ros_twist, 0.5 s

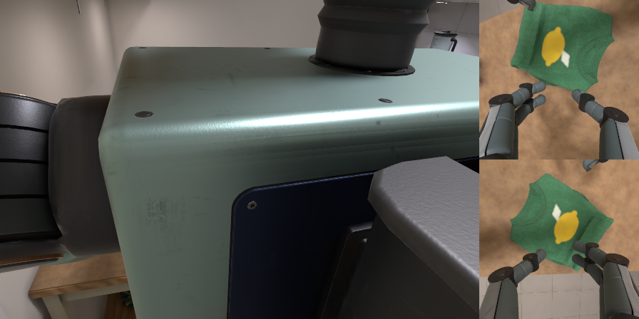R 628 -80 122, 11 24 -97, 99 2 12, 40, tips 0 -29 145, 12 28 146, -12 28 147. L 649 69 121, 13 -24 -96, -94 29 -20, 40, tips 0 29 146, 12 -28 146, -12 -28 146. Base. Camera -115 143 632, 82 -27 -50, -29 -96 5

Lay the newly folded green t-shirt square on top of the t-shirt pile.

right_twist: {linear: {x: 0.000, y: -0.001, z: 0.000}, angular: {x: 0.00, y: 0.00, z: 0.00}}
right_gripper: {position: 0.040}
right_thumb: {thumb_x: 0.000, thumb_y: 0.000, thumb_z: 0.000}
right_index: {index_x: 0.000, index_y: 0.000, index_z: 0.000}
right_middle: {middle_x: 0.000, middle_y: 0.000, middle_z: 0.000}
left_twist: {linear: {x: 0.000, y: -0.001, z: 0.000}, angular: {x: 0.00, y: 0.00, z: 0.00}}
left_gripper: {position: 0.040}
left_thumb: {thumb_x: 0.000, thumb_y: 0.000, thumb_z: 0.000}
left_index: {index_x: 0.000, index_y: 0.000, index_z: 0.000}
left_middle: {middle_x: 0.000, middle_y: 0.000, middle_z: 0.000}
cmd_vel: {linear: {x: 0.020, y: -0.158}, angular: {z: 0.266}}
